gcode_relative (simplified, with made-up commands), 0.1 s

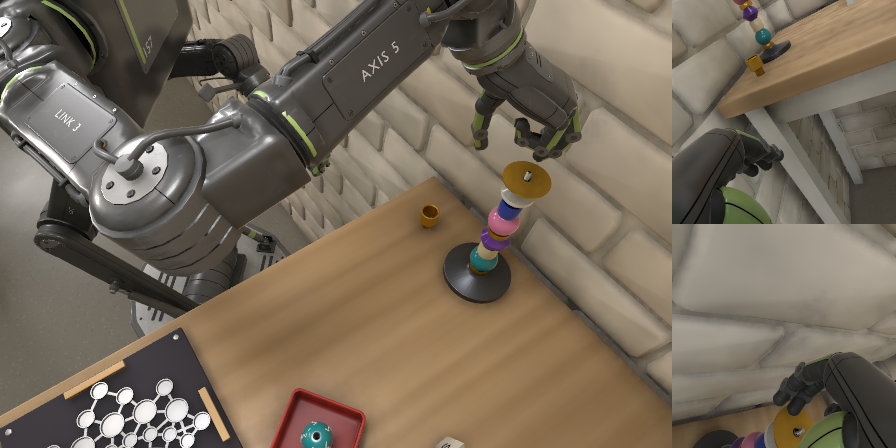R 599 -207 1158, 2 0 -100, 100 -4 2, 50, tips 15 13 124, 24 79 125, 6 79 125, -10 40 66, -21 39 60. L 289 -8 862, 16 -28 -95, -87 41 -27, 96, tips 15 12 123, 21 -106 124, 4 -106 125, -13 -107 122, -28 -104 102. Base. Camera 434 -613 1553, -6 56 -83, 99 11 1

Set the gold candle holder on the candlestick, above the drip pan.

T1 G91 G1 X-13.2 Y13.3 Z-13.0 A0.1 B0.2 C-4.2 S47.9
T1 M100 (thumb) -0.1 1.3 0.0
T1 M100 (index) -0.5 -2.3 0.1
T2 G91 G1 X-0.1 Y0.6 Z0.1
